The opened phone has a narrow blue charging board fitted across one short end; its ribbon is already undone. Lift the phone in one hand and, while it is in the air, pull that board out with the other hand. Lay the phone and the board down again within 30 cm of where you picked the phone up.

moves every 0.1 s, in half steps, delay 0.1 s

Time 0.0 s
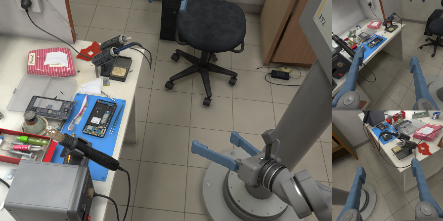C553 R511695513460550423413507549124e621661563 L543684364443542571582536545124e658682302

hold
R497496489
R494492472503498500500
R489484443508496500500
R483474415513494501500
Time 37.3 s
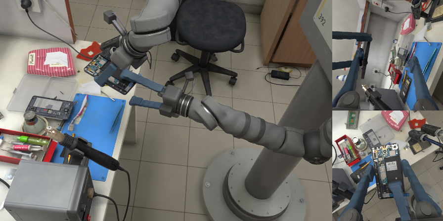C553 R471680415456586527551500586074e533614473 L483695414409510539515599508124e623706375

L501500504501500507500
L503498508503502508500
L503498511503504511500
L504496513504504510500
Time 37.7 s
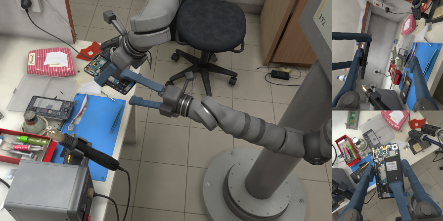C553 R471680415456586527551500586074e533614473 L483695415409508540513599509124e623707373

L504498513504506510500
L504498513504506507500
L501496513503510506500
L500494511503512506500
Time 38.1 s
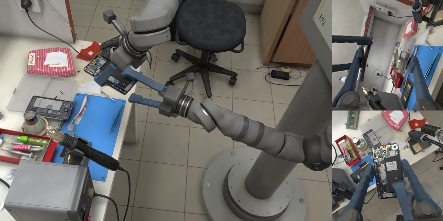C553 R471680415456586527551500586074e533614473 L483694417410504543509599511124e622707368

L497496506501510504500
L497498503
hold
L500498500500502500500
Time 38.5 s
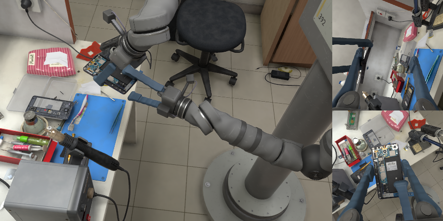C553 R471680415456586527551500586074e533614473 L483694418412502547508599511124e619706362

L500498500
hold
hold
L500494500
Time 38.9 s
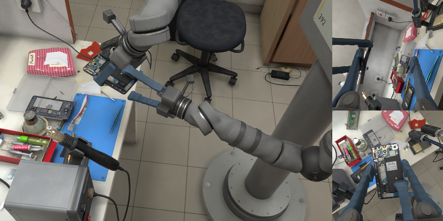C553 R471680415456586527551500586074e533614473 L483693418412502548508599511124e619706362

L501488499
L511476497501502501500
L524468499504502504460
L540458500506504508460
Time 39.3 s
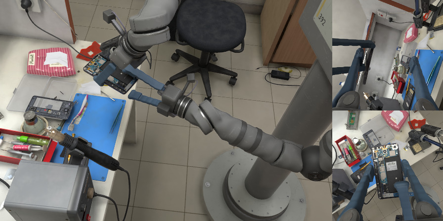C553 R471680415456586527551500586074e533614473 L485690418413500548507599512124e620706362

L548452503508506511460
L545452503508506511500
L535458501507506510460
L521464501504504507460
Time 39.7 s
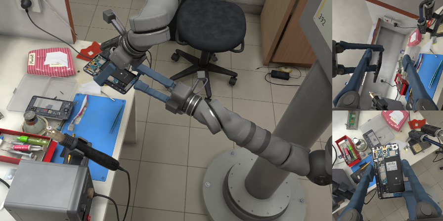C553 R471680415456586527551500586074e533614473 L492683418414494551502599516083e624707358

L507470499503502503460
L501478499501500501460
L499488499501500501466
hold
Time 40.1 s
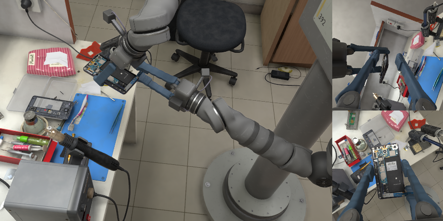C553 R471680415456586527551500586074e533614473 L492679418414492551501599517039e624707358

hold
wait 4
L500500500500500500484
hold
hold
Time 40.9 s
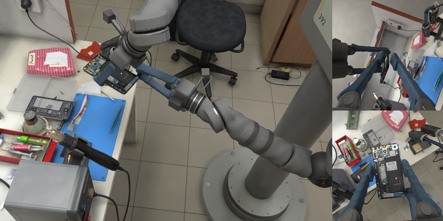C553 R471680415456586527551500586074e533614473 L492679418414492551500599517015e624707358

hold
hold
hold
hold
